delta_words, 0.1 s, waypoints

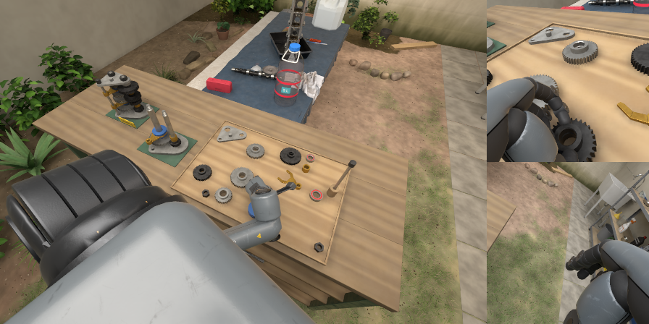R 576 390 -14, 0 100 0, 68 0 73, 96, tips 17 -13 122, 29 106 123, 6 107 125, -18 107 121. L 81 701 371, 35 92 17, 56 -6 -83, 14, tips 17 -24 107, 26 -67 108, 6 -44 73, -13 -40 65. Base. Head 43 54. Camera 721, 0 81 59, 100 0 0

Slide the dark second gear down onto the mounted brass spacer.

R right 0t500500500 L left 1 up 21 away 2 tipaway 0 close 14t503475490i498525486m500500497r500500497 B500500500 E498500
